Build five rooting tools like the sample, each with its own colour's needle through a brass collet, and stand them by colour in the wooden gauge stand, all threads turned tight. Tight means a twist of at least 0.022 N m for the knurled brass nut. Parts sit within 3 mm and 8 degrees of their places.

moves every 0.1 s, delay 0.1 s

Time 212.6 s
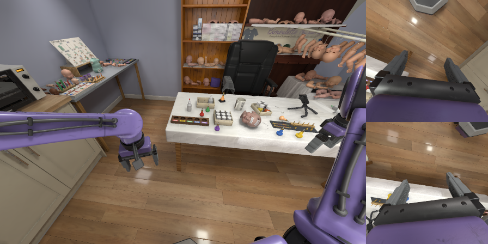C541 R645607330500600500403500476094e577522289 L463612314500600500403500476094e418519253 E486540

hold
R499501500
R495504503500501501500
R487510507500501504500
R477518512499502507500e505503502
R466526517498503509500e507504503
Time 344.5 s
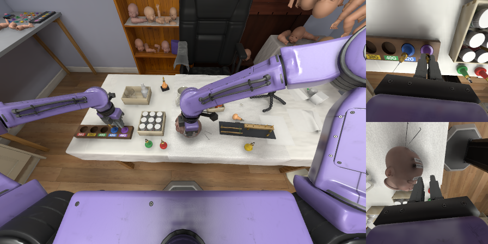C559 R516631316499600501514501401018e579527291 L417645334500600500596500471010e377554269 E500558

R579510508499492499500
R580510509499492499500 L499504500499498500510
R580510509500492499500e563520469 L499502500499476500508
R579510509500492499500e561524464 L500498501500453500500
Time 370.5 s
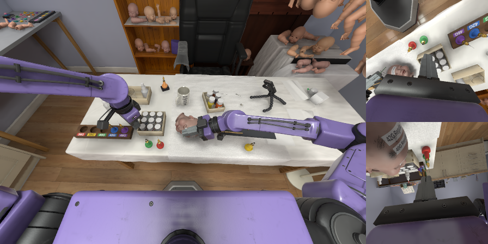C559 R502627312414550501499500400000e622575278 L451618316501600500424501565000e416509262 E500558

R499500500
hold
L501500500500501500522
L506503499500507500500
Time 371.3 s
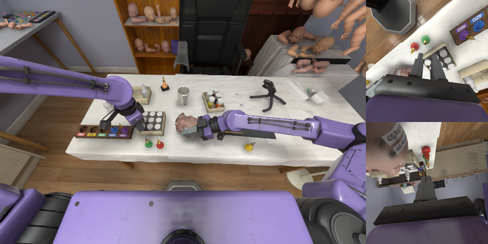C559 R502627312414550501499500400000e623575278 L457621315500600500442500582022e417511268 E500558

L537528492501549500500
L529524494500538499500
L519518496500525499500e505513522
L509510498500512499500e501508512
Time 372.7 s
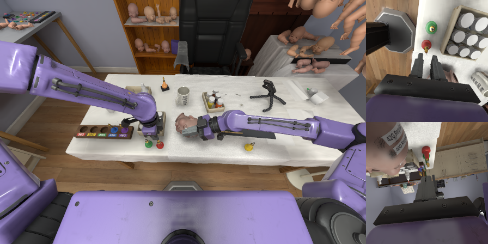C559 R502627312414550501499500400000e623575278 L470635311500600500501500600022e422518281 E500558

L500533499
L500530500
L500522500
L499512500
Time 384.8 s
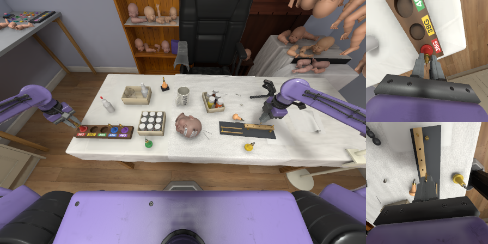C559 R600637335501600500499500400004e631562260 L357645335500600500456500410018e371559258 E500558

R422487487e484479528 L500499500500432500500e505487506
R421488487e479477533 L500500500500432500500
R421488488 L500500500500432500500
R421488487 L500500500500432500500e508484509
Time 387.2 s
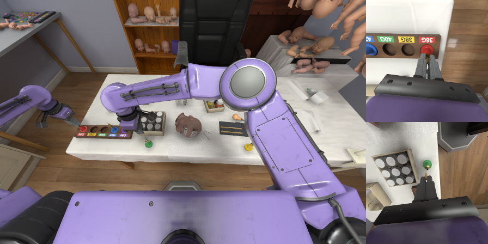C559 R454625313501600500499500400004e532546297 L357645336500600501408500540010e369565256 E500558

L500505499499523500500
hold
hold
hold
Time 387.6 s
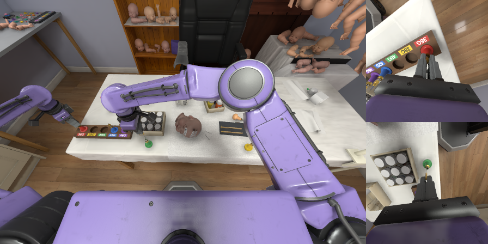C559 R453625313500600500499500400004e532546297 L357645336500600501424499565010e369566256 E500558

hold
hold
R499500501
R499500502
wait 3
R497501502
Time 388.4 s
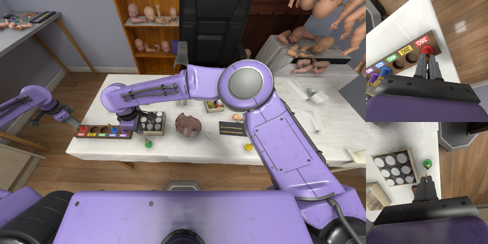C559 R453625314500600500499500400004e532546297 L357645336500600501424499565010e369566256 E500558

R495502504
R495502504
hold
hold
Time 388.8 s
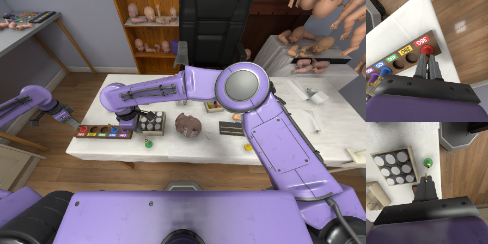C559 R452625315500600500499500400004e530547297 L357645336500600501424499565010e369566256 E500558

hold
R499500501
R498500501e501506503
Re501506503
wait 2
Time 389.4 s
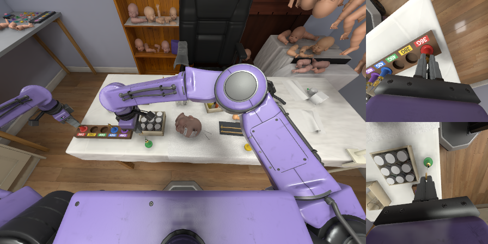C559 R452625315500600500499500400004e531549298 L357645336500600501424499565010e369566256 E500558

L499505499
hold
hold
R500501500
R501500499
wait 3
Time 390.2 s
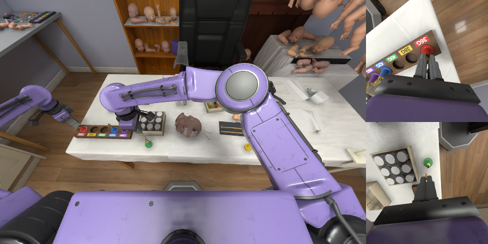C559 R452625314500600500499500400004e531548298 L357645336500600500424500565010e369566256 E500558

R500501500
R501502500
R501505500
R500507500
R499511499
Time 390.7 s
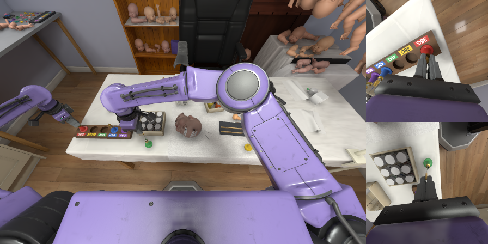C559 R452626314500600500499500400004e531549298 L357645336500600501424500565010e369566256 E500558

R499515497
R499519496
R499521496
R499520498
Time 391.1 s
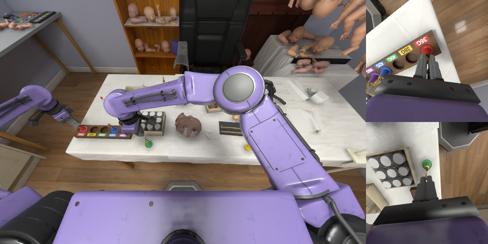C559 R452631313500600500499500400004e531550298 L357645336500600501424500565010e369566256 E500558

R499517500
R499511500
R500505501
hold
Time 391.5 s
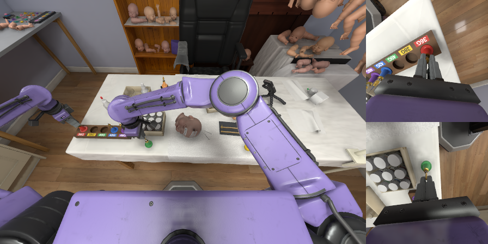C559 R452637312500600500499500400004e529553298 L357645336500600500424500565010e369566256 E500558

hold
hold
R499501501
R498501502
R498502502
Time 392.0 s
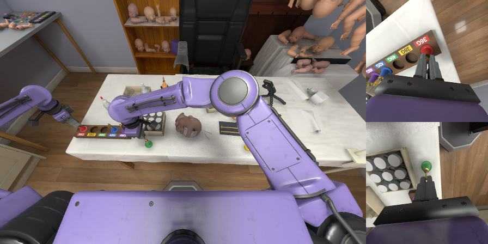C559 R452637313500600500499500400004e529553298 L357645336500600501424500565010e369566256 E500558

R499503501
R500504500e502506503
R500505500e504508504
hold
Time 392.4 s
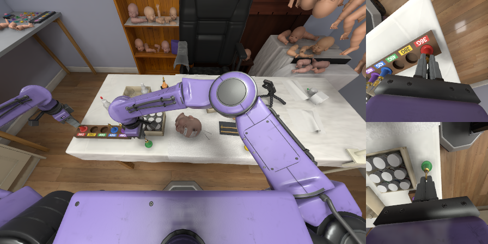C559 R452638313500600500499500400004e530554299 L357645336500600501424500565010e369566256 E500558

R499503501
hold
hold
hold
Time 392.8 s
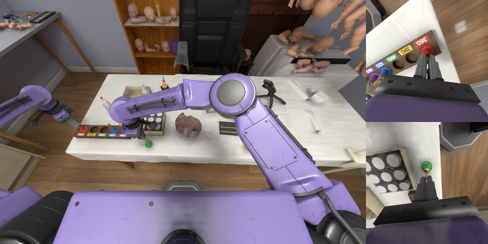C559 R452638313500600500499500400004e530555299 L357645336500600501424500565010e369566256 E500558

R500506500 L500505499500524500500
R500512500 L499505499500548500500
R500516500e500512503 L499505499499564500500
R499516501e500513503 L499505499499568500500
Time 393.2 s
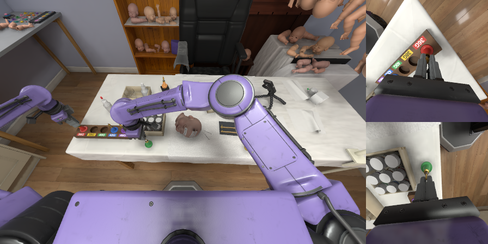C559 R452642313501600500499500400004e529557300 L357645336500600501460499592010e369566256 E500558

R499511501e502511503 L500505500499569500500
R499506501500500500514e500505501 L500505499500569500500
L499505499500569500500
R500499501 L499505499500569500500
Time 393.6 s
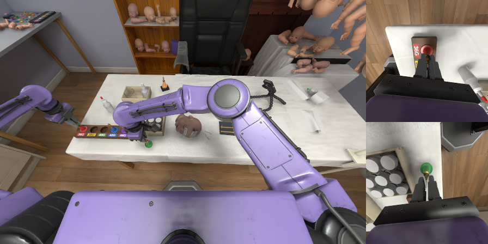C559 R452644313500600500499500400018e529560300 L357645336500600500542500591010e369567256 E500558

R500492501 L499505499500569500500
R501483501 L499505499500569500500
R504471501500498500500 L499505499500569500500
R510462502500496500500 L500505499500566500500
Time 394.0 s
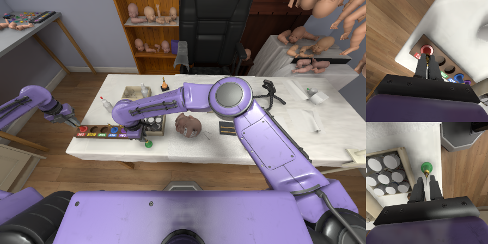C559 R453639313500600500499500400018e531557300 L357645335500600501596500529010e369568255 E500558

R525463505500492500500e531476506 L500505499500546500500
R541471507499488500500e545481511 L500505500499523500500
R558484509499483500500e560487514 L499505500499507500500
R570495512499480499500e569494513 L500505500499498500510
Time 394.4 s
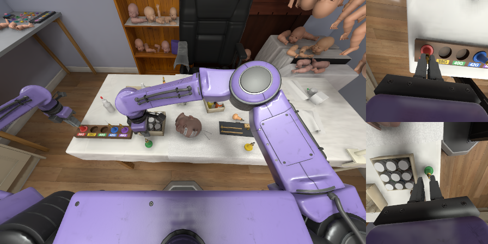C559 R465628315499600500513500401018e545549303 L357645336500600500599500489010e369568256 E500558

R577502512500478499500e574499509 L500502499500476500508
R579505512500477499500e575505504 L499500499500453500500
R580505511500477499500e577508497 L500496500500437500500e499501497
R581505511499477499500e575512491 L500496499500433500500
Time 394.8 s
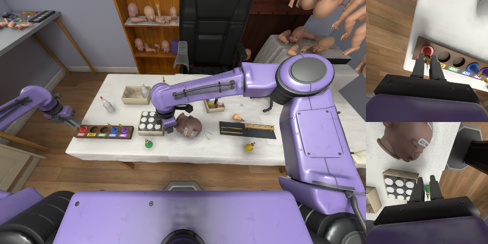C559 R490628318500600501536501407018e566549305 L357646335500600500597500524018e370568255 E500558

R581505511499477499500e573514484 L501499500500432500500
R580506512499476499500e572516477 L500500500500432500500
R579508511500476499500e568518471 L500501500500431500500
R579510511500477499500e563521466 L500500500500431500500
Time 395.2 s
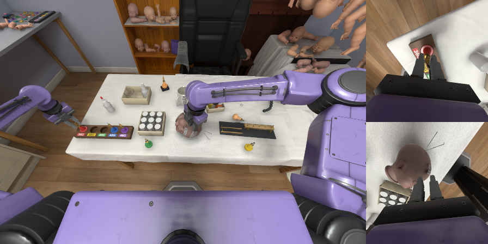C559 R521630323499600500564500423018e599555297 L357645335501600500537499593018e369568255 E500558

R579513511500477499500e559523461 L500499500500432500500
R579516511499477499500e553525458 L500499500499432500500
R579518511499477499500 L500500500499432500500
R579519511500477499500 L500500500499432500500
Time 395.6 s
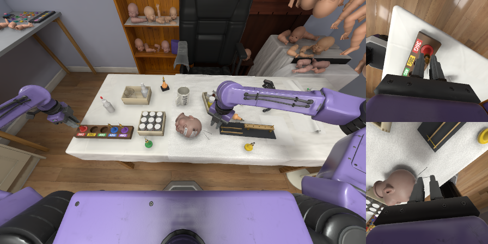C559 R549635327499600500583500444018e618563282 L357645335500600500455500589018e369567255 E500558

R579519511500477499500 L500500500500432500500
R578519511500478499500 L500500499500431500500
R577520511500478499500 L500500499500431500500
R575520511500479499500 L500500500500432500500e501495502
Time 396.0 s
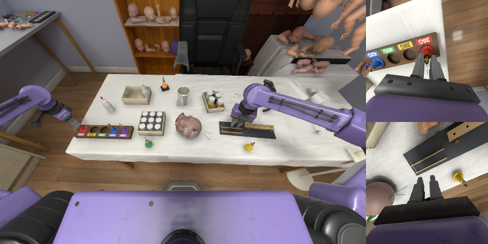C559 R576641331500600500595500469018e629569267 L357645335500600500403500525018e370565256 E500558

R566523509500481499500 L500500501500432500500
R553525507500485499500 L500500500499432500500e501497503
R534524504500490499500 L500500500500432500500
R519520502500494499500 L500501500500432500500
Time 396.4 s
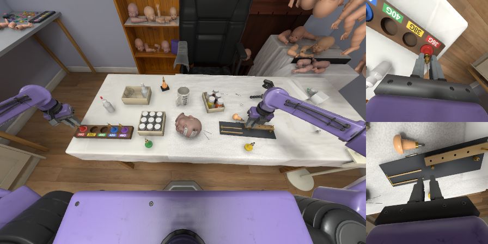C559 R596650333500600500599500488018e631572261 L357645335500600500417500445018e370563257 E500558

R507512501 L500500500500432500500
L500500500500431500500
L500499500500431500500e504488505
L500500500500436500500
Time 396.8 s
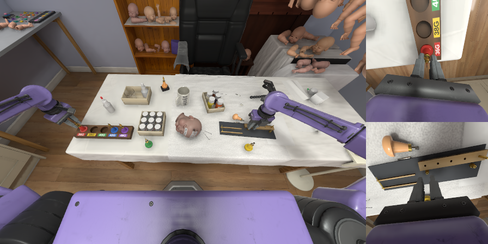C559 R598653333501600500600499491018e631573261 L357645335500600500487500401018e371559258 E500558

L500500500500456500500
L500500500500478500500
hold
hold
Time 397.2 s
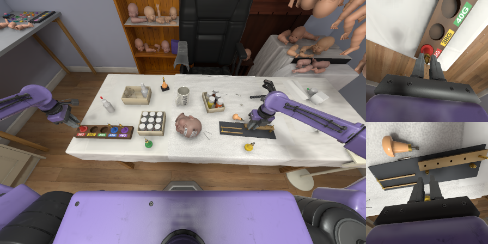C559 R598653333501600500600499490018e631573261 L357645335500600500526500403018e372557260 E500558

hold
L500500500500500500500
hold
R501500499
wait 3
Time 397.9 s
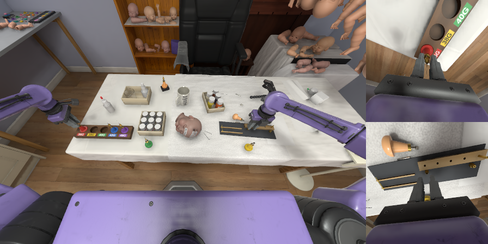C559 R598653333501600500600499490018e631573261 L357645335500600500526500403018e372557260 E500558

R501506499 L500500499500477500500e501497501
R502513498 L500500499500453500500
R502521498500500501500 L500500500500436500500e507486508
R502523499 L500499501500436500500
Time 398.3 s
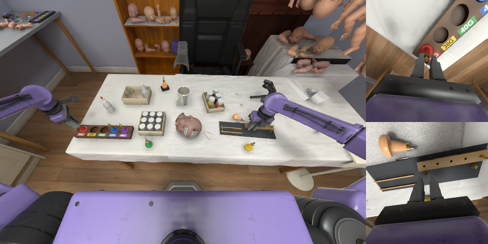C559 R599655333501600500600499490018e632573261 L357645335500600500557500418018e373555260 E500558

R501520500 L500499500500455500500
R500514500 L499499500500482500482
R500508500 L500501499500517500500
L500502500500545500500
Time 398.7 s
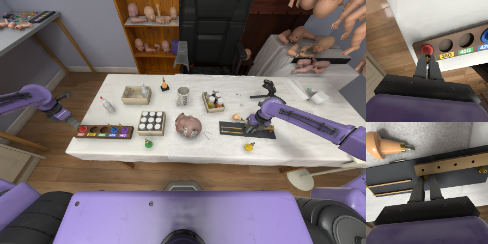C559 R599662333500600500600500490018e631574262 L357645335500600500588500452010e375551263 E500558

L500503500500562500500e492516491
R500500500500500500482 L500505500500568500500
L500506500500569500500
L500507499500569499500e493518492
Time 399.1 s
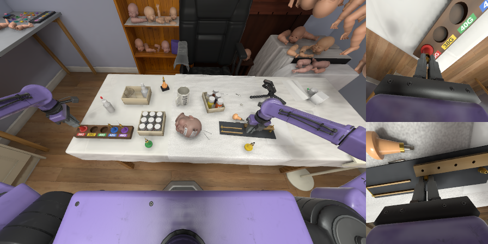C559 R599662333500600500600500490011e630575263 L357645336499600500524501403010e372556261 E500558

L500507499500569499500e493519492
R499499500e501503498 L500507499500569499500e494517493
R499493500 L499507499499569500500e496514495
R498484500500501500500 L500507499499570500500
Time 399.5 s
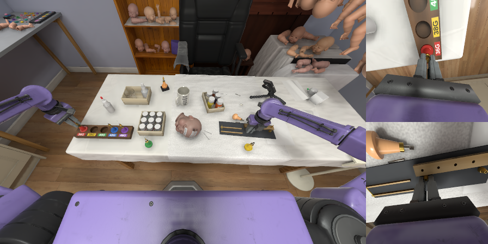C559 R599662333500600500600500491011e631575262 L357645336500600501443501418010e370561258 E500558

R493472500500503500500 L500507499499570500500
R483464499500505499500 L499507499500569499500
R468461497500510499500 L499507499500569499500
R453464495500516500500 L499507499500569500500
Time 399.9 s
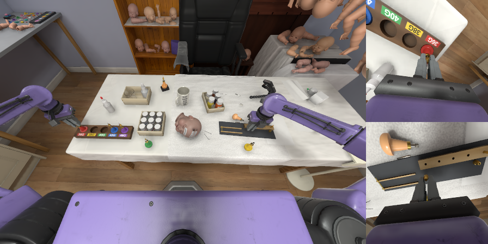C559 R594651332500600501599500484011e631573261 L357645336500600501401500488010e370564257 E500558

R439470493499521500500 L499507499499569500500
R429476491499524500500e486490530 L499507499499569500500e498509498
R424480490499526500500 L499507499499569500500e499507498
R422482490500527501500 L499507499500569500500e498508497
